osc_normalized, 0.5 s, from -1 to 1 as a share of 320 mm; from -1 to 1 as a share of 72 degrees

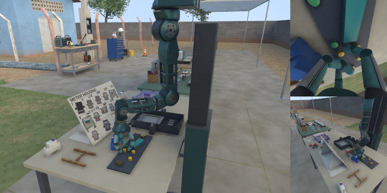R 247 155 21, -20 20 -96, -68 68 29, 37, tips 0 29 106, 22 13 152, -22 13 152. Base. Camera -185 959 646, 34 -88 -34, -93 -36 0

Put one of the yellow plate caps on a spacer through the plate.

[0.000, 0.000, 0.000, 0.000, 0.000, 0.000, 0.85, 0.000, 0.000, 0.000, -0.031, -0.018, -0.002, 0.032, -0.017, -0.003, 0.000, 0.000, 0.000]
